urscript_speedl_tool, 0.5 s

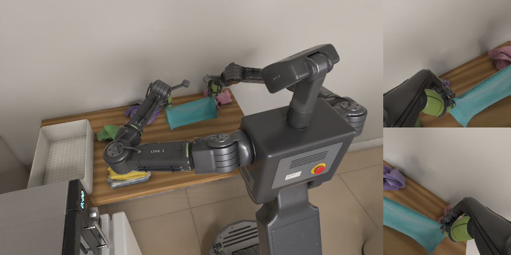R 64 804 1016, -17 98 4, -30 -9 95, 0, tips 16 38 125, 22 53 126, 4 54 124, -13 47 122, -27 50 110. L -129 803 952, 12 98 13, 31 9 -95, 2, tips 17 -33 125, 25 -48 125, 4 -51 126, -12 -47 122, -28 -49 110. Base. Camera 1863, -2 71 71, 100 3 0

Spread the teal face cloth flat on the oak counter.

speedl(in_tool([-0.005, 0.012, 0.035, -0.02, -0.01, 0.00]), a=5) # right
rq_move(255) # right
set_thumb([0.000, 0.000, 0.000]) # right
set_index([0.000, 0.000, 0.000]) # right
set_middle([0.000, 0.000, 0.000]) # right
set_ring([0.000, 0.000, 0.000]) # right
set_little([0.000, 0.000, 0.000]) # right
speedl(in_tool([-0.004, -0.014, 0.035, 0.01, 0.00, 0.00]), a=5) # left
rq_move(255) # left
set_thumb([0.000, 0.000, 0.000]) # left
set_index([0.000, 0.000, 0.000]) # left
set_middle([0.000, 0.000, 0.000]) # left
set_ring([0.000, 0.000, 0.000]) # left
set_little([0.000, 0.000, 0.000]) # left
set_base([0.000, 0.000, 0.000])
